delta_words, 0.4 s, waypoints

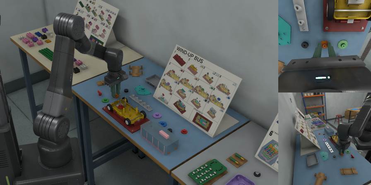R -119 1160 1676, 0 100 0, -72 0 -70, 21. Base. Camera 1980, 0 57 82, 100 0 0

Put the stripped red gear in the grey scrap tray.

R up 20 tipaway 0 open 1 B500500500
